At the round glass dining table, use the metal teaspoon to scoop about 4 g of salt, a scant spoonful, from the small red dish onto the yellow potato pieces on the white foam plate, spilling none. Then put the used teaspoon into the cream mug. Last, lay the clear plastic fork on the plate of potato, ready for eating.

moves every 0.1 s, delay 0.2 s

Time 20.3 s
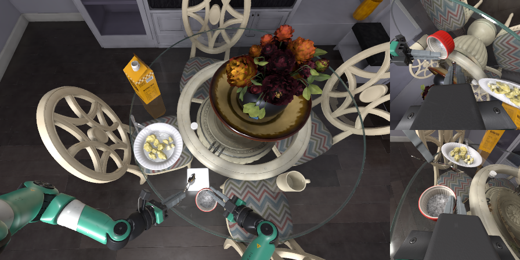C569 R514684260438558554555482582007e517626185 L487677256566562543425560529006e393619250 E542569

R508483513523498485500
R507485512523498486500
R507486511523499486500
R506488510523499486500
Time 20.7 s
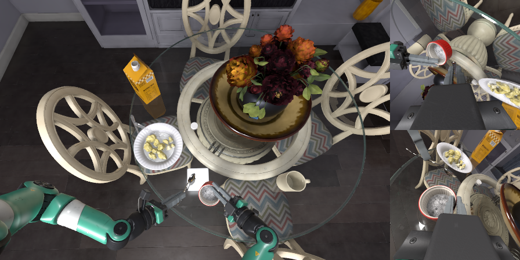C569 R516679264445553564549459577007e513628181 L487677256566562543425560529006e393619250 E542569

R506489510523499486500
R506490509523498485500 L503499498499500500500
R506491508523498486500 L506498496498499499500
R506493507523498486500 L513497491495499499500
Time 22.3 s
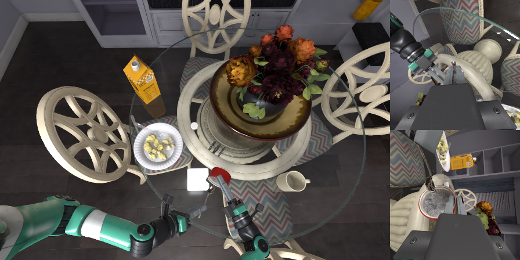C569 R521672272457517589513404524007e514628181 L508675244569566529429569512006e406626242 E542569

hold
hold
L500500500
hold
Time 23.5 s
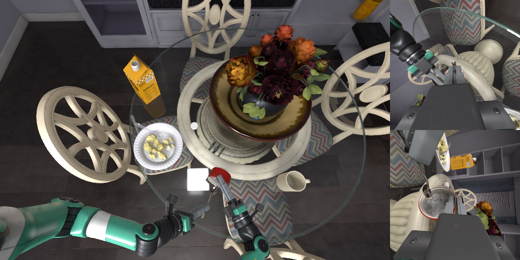C569 R521672272457517589513404524007e514628181 L510676244569566529429569512006e409627240 E542569

L502501501499499499500
L504502503
L507505505497498497500
L510507507496497495500
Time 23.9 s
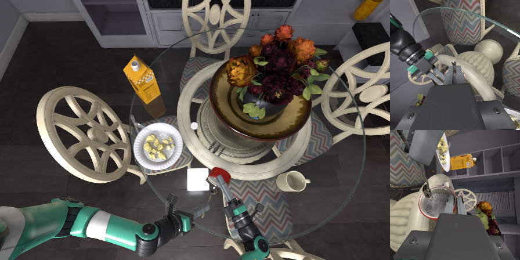C569 R521672272457517589513404524007e514628181 L510677245569566529429569512006e409627240 E542569

L512509509495496494500
L513509509495496493500
L512508510496496494500
L510507510497497496500
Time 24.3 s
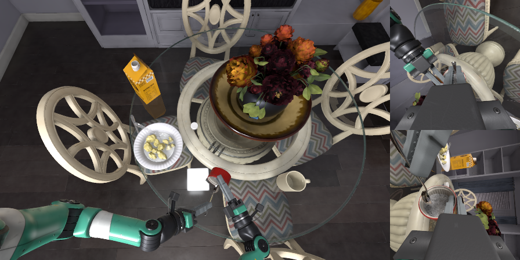C569 R521672272457517589513404524007e514628181 L513679247571564529432573507006e410627239 E542569

L508505510
L507504510
L505503510500500500500
L503503509500501501500
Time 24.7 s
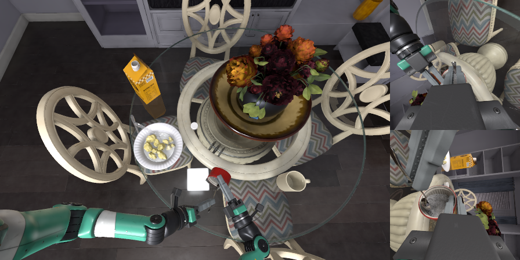C569 R521672272457517589513404524007e514628181 L516681249573562529435576502006e412628237 E542569

L499503508502502503500
L495503506503502504500
L493502505504503506500
L491503504504503507500
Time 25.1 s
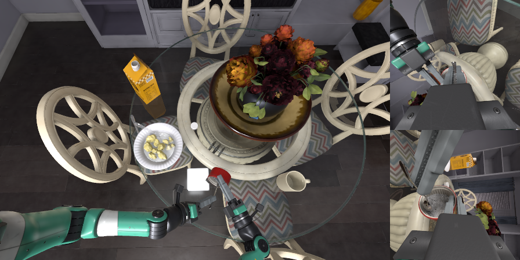C569 R521672272457517589513404524007e514628181 L517682252573563528434575503006e413628236 E542569

L492502505506505509500
L492502504508506511500
L492501504511507514500
L493500504513508516500
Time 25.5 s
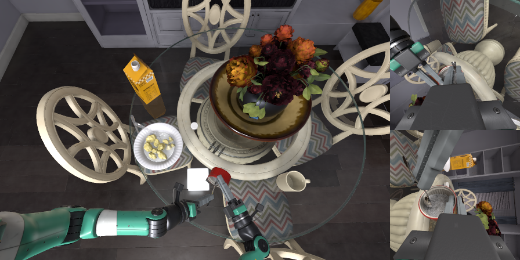C569 R521672272457517589513404524007e514628181 L515682253570566529430571508006e413628236 E542569

L493500504515508518500
R501499501500500500500 L494500504516509518500
R501499501499500501500 L495500503516509518500
L495499503517509518500
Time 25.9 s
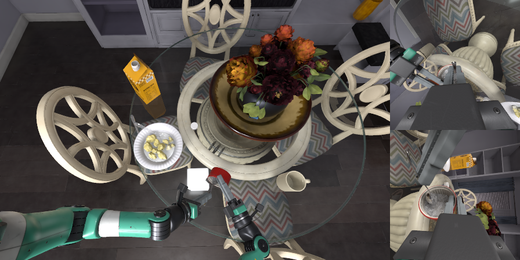C569 R521672272457517589513404524007e514628181 L512683255560573533420555524006e415628236 E542569

R501499501498500501500 L496499502517508518500
R501498501498500501500 L496499502518508518500
R501497502498500501500 L497499502519507517500
R501494502498500501500 L497497502521507515500
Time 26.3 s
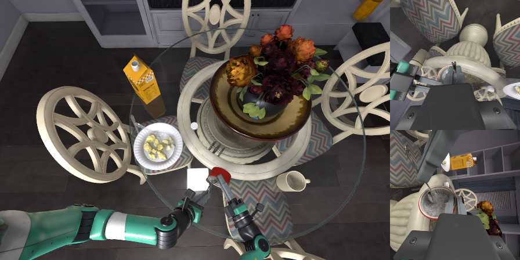C569 R522672272457518589514404526007e514628181 L511683256549577541415533540006e420629236 E542569

R501492502498500502500 L497496502522506514500
R501490501 L497495501523505512500
R501489501498500502500 L498494501523504511500
R501487501 L499493501523503510500
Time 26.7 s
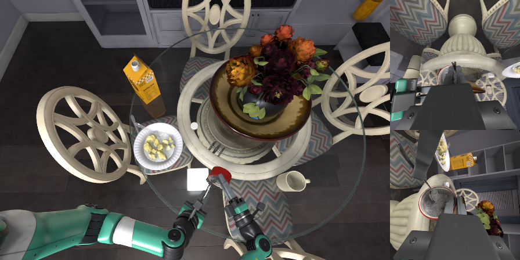C569 R522671273457519588516405528007e514628180 L510682256540574554414509551006e426629236 E542569

R501484501498500501500 L499491502523502508500
R501481501 L500489502524501506500
R501478502499500501500 L500487503524500505500
R501478502499500502500 L501486503524499504500
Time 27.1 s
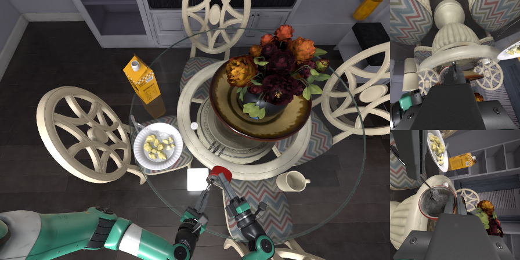C569 R522667273457521588517406530007e512628179 L509680257535563570416488553006e432629234 E542569

R501478502498500502500 L502486503524499502500
R501479502498500502500 L504486503523499501500
R501479502498500502500 L506487502522498499500
R501481502498500502500 L509488501520498497500
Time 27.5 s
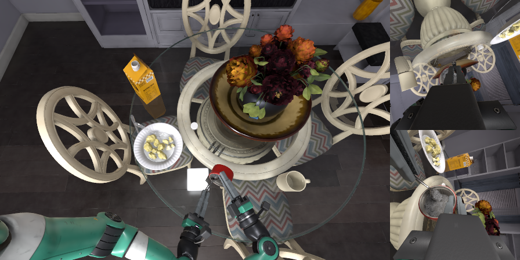C569 R522660274456522587518407532007e511628178 L510676258532544584417472547006e438629230 E542569

R502482502497500502500 L510490500518498496500
R502485502497500502500 L510491500516499496500
R502488502 L508492500513499497500
R501492502498500501500 L507494500509499498500
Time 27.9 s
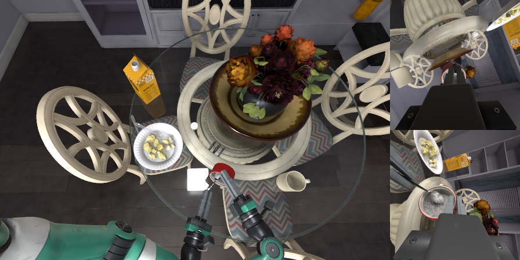C569 R523655274456524587520409535007e510629177 L512673258531525592415465539006e447626225 E542569

hold
R500497501498500501500 L503498499
hold
L501500500
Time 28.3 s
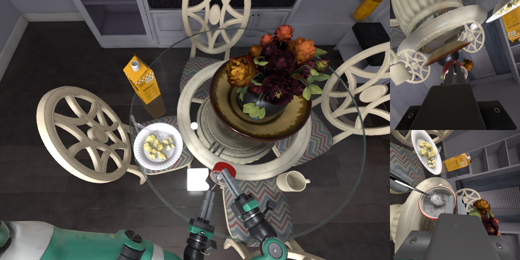C569 R523652275456525586521410537007e511629177 L514671258531515594414463534006e455623221 E542569

hold
hold
hold
hold
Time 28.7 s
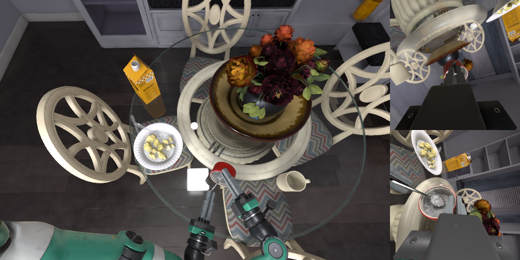C569 R523652275455526586522410538007e511629178 L514671258531515594414463534006e455623220 E542569

hold
hold
hold
hold
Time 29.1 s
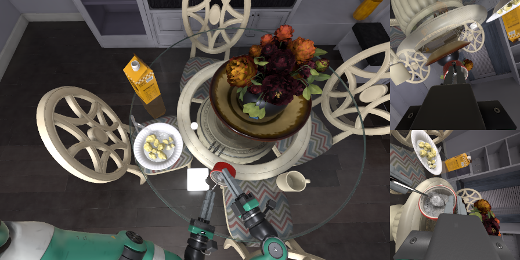C569 R523652275455526586522410538007e511629178 L514671258531515594414463534006e456623220 E542569

L500500499
L500499498498501500500
R501500501 L500498496496501499500
R501500501499500501500 L499497495493502498500
R501500502 L498494493490502498500
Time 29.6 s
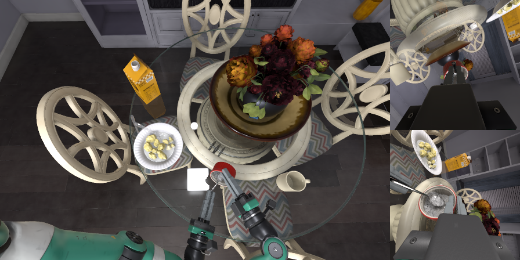C569 R523652275455526586522410538007e511629178 L514671258531515594414463534006e455623220 E542569

R501500502498500501500 L497492491487503497500
R501500502498500501500 L496490489485503497500
R501501502497500501500 L495488487484504496500
R501501502497500502500 L495488486485504496500
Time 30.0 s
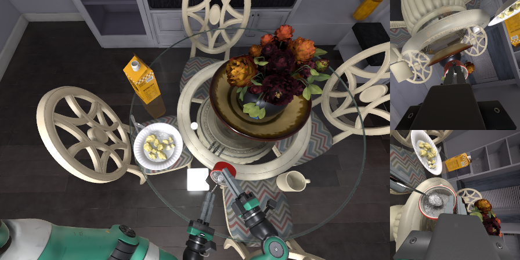C569 R523652275455526585522411539007e511628178 L514670256533523592414468539006e448626224 E542569

R501502502497500502500 L494488485486503496500
R501502503497500502500 L492490484487503496500
R502502503496500502500 L490491484488502496500
R502502503 L486493487490502497500
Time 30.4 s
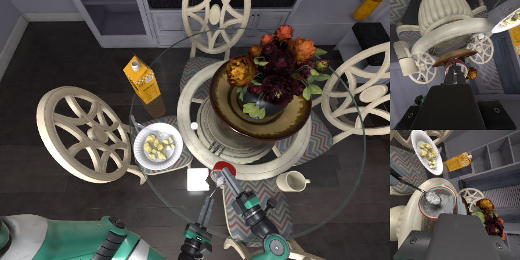C569 R524653276455528585524412542007e512628179 L513667252537535586414477546006e440628228 E542569

R501502502497500502500 L482494492493501498500
L476497498495500499500
R499503499497500502500 L471499505497499499500
R498505496495500503500 L466503513498497499500
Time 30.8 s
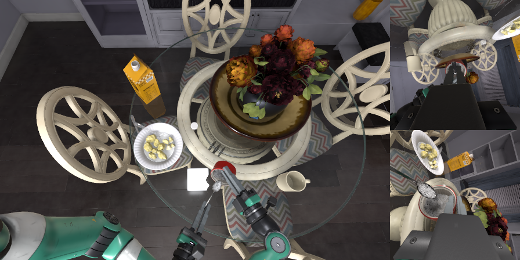C569 R524653277454530584525414545007e513628180 L509664247541545579415487551006e435629231 E542569

R495509493492501504500 L463506520500496500500
R492515489489502507500 L461510526501494500500
R489520485485502509500 L460512530501493501500
R487524482482503511500 L459514533501491500500
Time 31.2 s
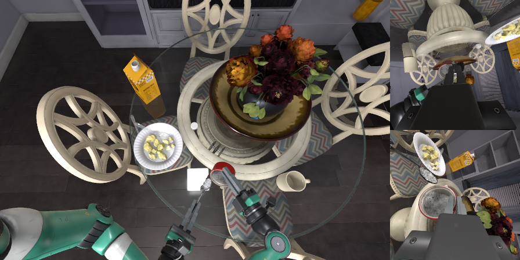C569 R524655276453533582528417549007e513628180 L499664250540547579414490550006e427629236 E542569

R487526481480503512500 L458515535501491501500
R487527481478503513500 L458515536501490501500
R487528482478503514500 L457515536501491501500
R489528484478502514500 L458515536501490501500
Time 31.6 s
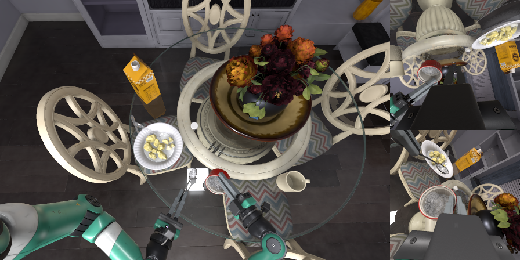C569 R521660272452540578536428559007e511628178 L489667258535546582411489544006e419629242 E542569

R491528486478502514500 L458515535501491501500
R492528487478502514500 L458516535501490501500
R492528487478502514500 L458516535501491500500
R493530487478501514500 L458515535501491500500
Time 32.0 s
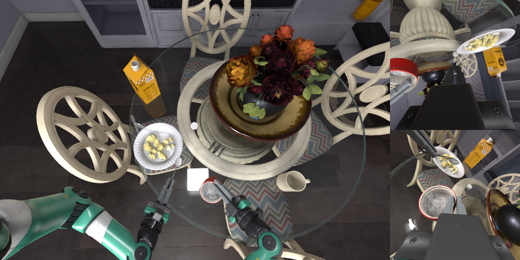C569 R517669266448550569546449572007e511628179 L476672269526546585407488535006e411627247 E542569

R492531487478501514500 L459514534501491500500
R493530487479501513500 L462513530501492501500
R493528487481501512500 L467512525501493501500
R494525489484501510500 L475509518500495501500
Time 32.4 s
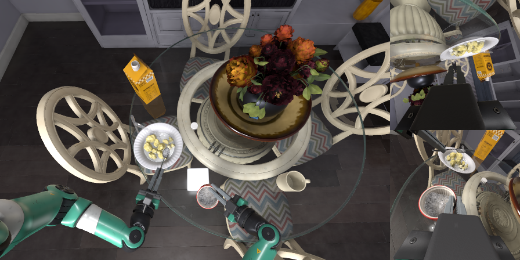C569 R514679262440557556554477581007e515627183 L462677280517545588404487525006e402624248 E542569

R495521491488501507500 L482507513500496500500
R497515494492501505500
R498510496
R500506498 L498500501
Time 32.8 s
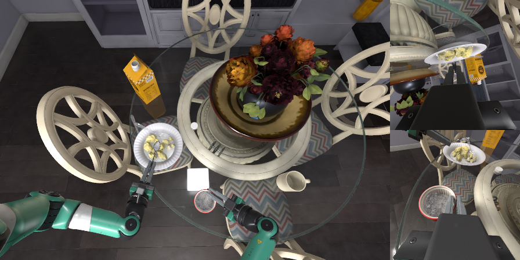C569 R512686259434558547556497583007e519625188 L453680287511545589403486519006e397622244 E542569

hold
R500501500499500500500
hold
R500500500
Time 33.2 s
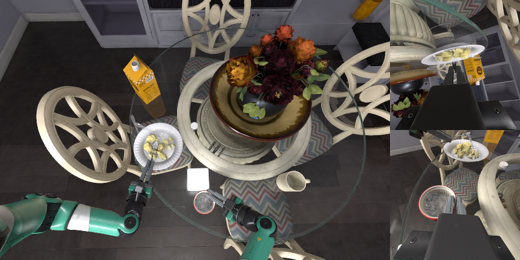C569 R512690257432559545557503582007e521624190 L452681288510545589402486517006e396622243 E542569

hold
hold
L499500500498501504500
R500500500 L499501500497502508500
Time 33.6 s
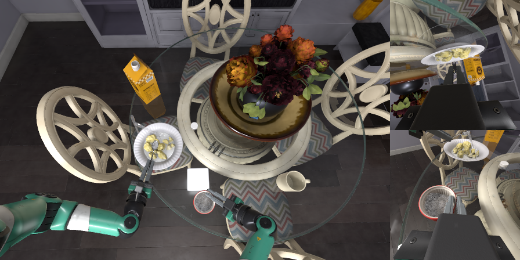C569 R512690258433559544557503582007e520624190 L452681288510545589402486517006e396622243 E542569

R500501500 L498500501493503514500
R500502500500500500515 L497500501491505520500
L496499501489506524500
L496499501488507526500
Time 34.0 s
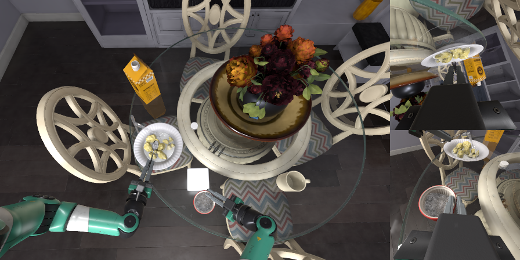C569 R512690258432559544557503582007e521624190 L451681288509547588403483519006e395622241 E542569

L497499501490507526500
L497499501494508525500
L497499501498508524500
L497499502501509523500
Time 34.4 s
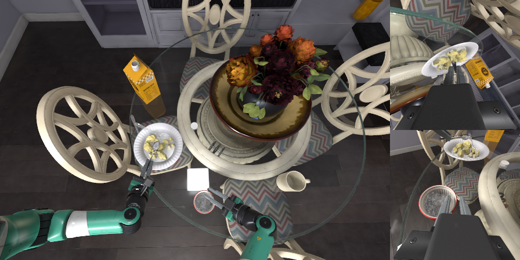C569 R512691258432559544557503582022e521624190 L450681288499559581413460528006e395622234 E542569

L497499502503509523500
R500499500 L497499502504509522500
R501496499 L497499501505508522500
R503492498 L498499501505508521500
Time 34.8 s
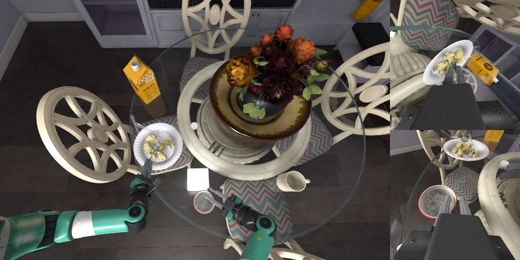C569 R512691258432559544557503582022e521624190 L449681289492559581428440536006e399623233 E542569

R505487497 L498500501505508522500
R506483495 L498499502505509522500
R504480492499499501500 L497500502506510524500
R499479488498498503500 L497499502509511525500
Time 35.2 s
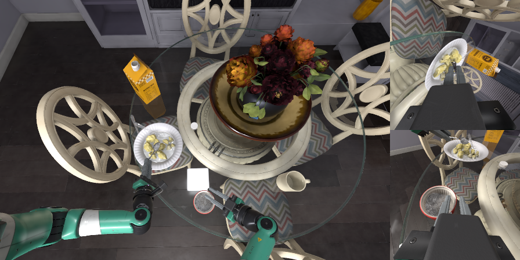C569 R512689257433559544557503582022e520625189 L448681289486552584447424538006e402625236 E542569

R486480479496496506500 L496500502511512527500
R471482468493494510500 L496499502513513528500
R457487456490492512500 L496499502514513529500
R448492447487490514500 L497499502515514529500
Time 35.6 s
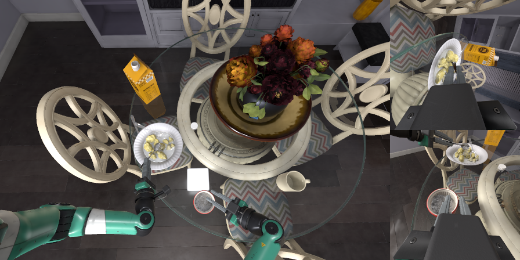C569 R513683254431559542556506583022e518626186 L448681290484541590473411536006e406626238 E542569

R445497442485489514500 L498499501514513527500
R444501438483489514500 L499499501513512525500
R445505437482489513500 L499499501509508518500
R447508435481490512500 L500499501506505512500
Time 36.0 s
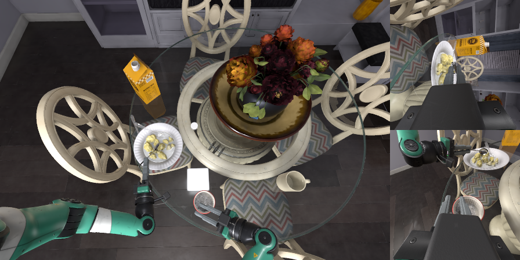C569 R499680240421554529547522586022e511628179 L446680290488522597506403523006e411627240 E542569

R449510434481490511500 L500498500503503506500
R451512434481490510500 L500496500
R453512433481491509500 L503488499500501502500
R454512433481491509500 L508481499499502503500
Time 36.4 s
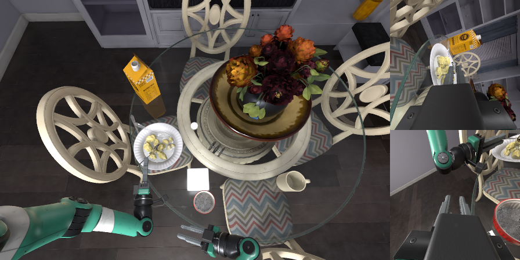C569 R483681221412547511534543584022e504629171 L446680291492512599523404514006e414628240 E542569

R456511431481492508500 L524475497497505507500
R458511430482492508500 L541474494495509513500
R460510429482492507500 L561475492493512519500
R461509429483492507500 L575477489491515523500
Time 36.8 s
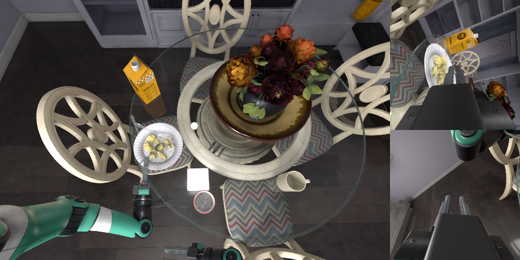C569 R469685201408539494521562576022e498629163 L448676290494513599527405514006e411627241 E542569

R463507428483492506500 L584478489491517525500
R464505427484493506500 L587479489490519526500
R467503426485493506500 L588479490490520527500
R470501428486494506500 L585479491491519526500
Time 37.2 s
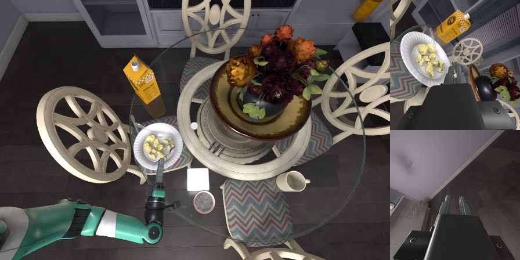C569 R457688179406529481510576564022e494628155 L468669288503522598548414518006e415628239 E542569

R477500443489495504500 L567483494493516520500
R485499461 L546488496495511513500
R491499476495498501500 L528493498497508508500
R495500484497498501500e489498502 L519495499498505505500
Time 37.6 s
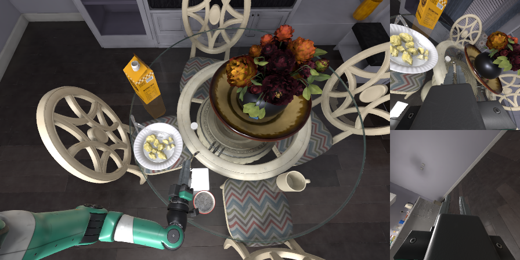C569 R447689158406520471502585552022e491626149 L494663285514534593572432514006e427629236 E542569

R496499486e486499507 L517496499498505505500
R496500487498498501500e489499504 L516496499498504504500
R495501487499498500500e506498491 L515497499498504504500
R495500486499498501500e528499480 L515497499499504504500
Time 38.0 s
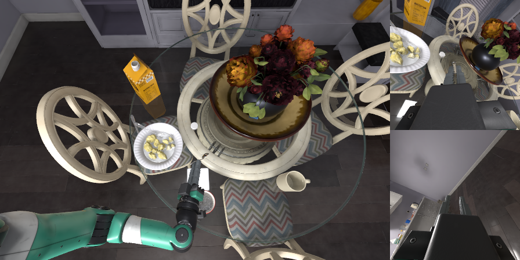C569 R444689151407517468500587549022e488625149 L501661284517538591578438511006e432629235 E542569

R496498485497499501500e535498478 L516496499499504504500
R496497486496500501500e524498485 L516497499498504504500
R495497488496500501500e507498493 L515496499498504504500
R492496477495500502500 L528493498496507508500
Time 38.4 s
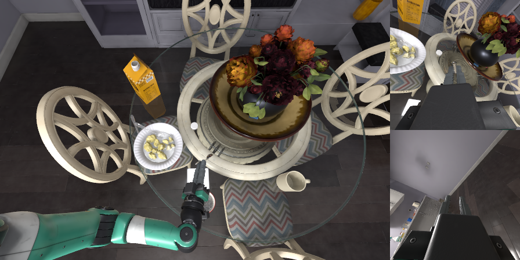C569 R443689147407516466498588548022e492625145 L506660284519540589581442509006e435629235 E542569

R487493458493498503500 L548488497494513513500
R483490439490497504500 L569483497491518518500
R482487428489497504500 L581480497489523521500
R483484426488498504500 L584477498488525521500
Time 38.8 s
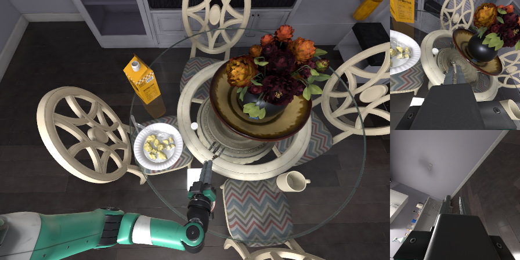C569 R440688136407513466496590543022e493625138 L514659279523545587585448504006e441629230 E542569

R486483426489498503500 L583475499488527521500
R489483435490499502500 L572476500489524518500
R493486448492499501500 L556479500490520514500
R496490466 L536485500493514509500
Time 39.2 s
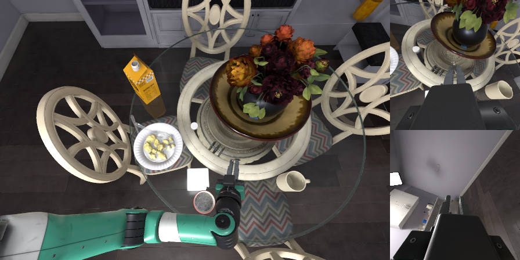C569 R436683119408504462491594532022e493622137 L538652283530560574594468489006e460622236 E542569

R498494481
hold
hold
L501500500
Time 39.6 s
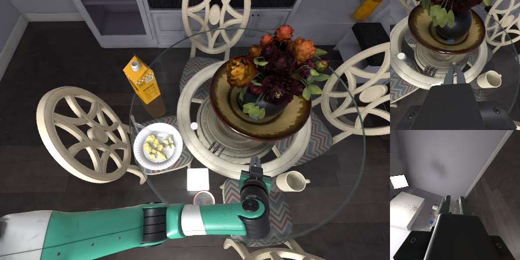C569 R434680105408500461490596525022e493620134 L552646283534570563594478474006e473615239 E542569

hold
hold
hold
hold
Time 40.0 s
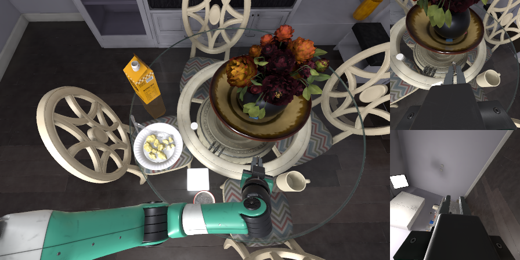C569 R434679105408501461490596525022e493620133 L553646283534570562594478473006e473615239 E542569

hold
hold
hold
hold
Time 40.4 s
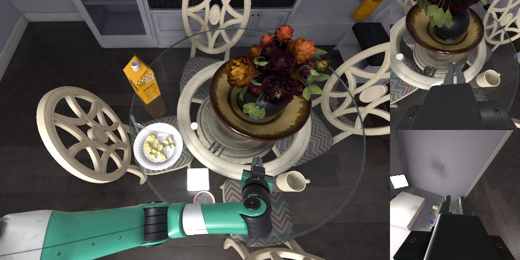C569 R434679105408501461490596525022e493620133 L553646283534570562594478473006e473615239 E542569

hold
hold
hold
hold
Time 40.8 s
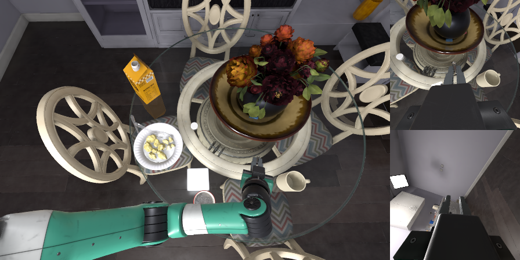C569 R434679105408501461490596525022e493620133 L553646283534570562594478473006e473615239 E542569

hold
hold
hold
hold
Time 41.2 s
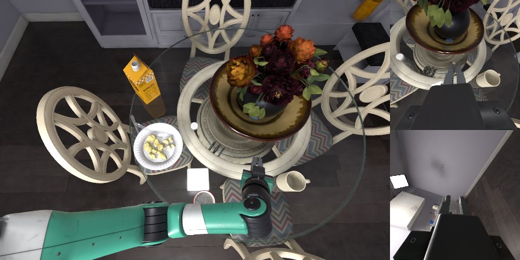C569 R434679105408501461490596525022e493620133 L553646283534570562594478473006e473615239 E542569

hold
hold
hold
B504497494
